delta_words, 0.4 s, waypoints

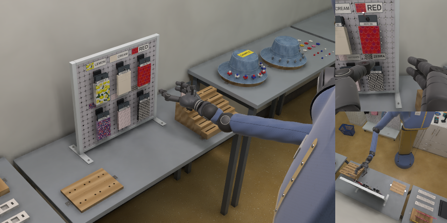R 66 1045 1762, -68 0 73, 73 9 68, 85, tips 0 -55 177, 15 53 178, -15 53 178. Base. Camera 2076, 3 56 83, 100 -5 0

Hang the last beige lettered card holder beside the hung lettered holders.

R right 103 down 80 away 89 tipnear 1 tipleft 1 close 1t500500500i500500500m500500500 B500500500
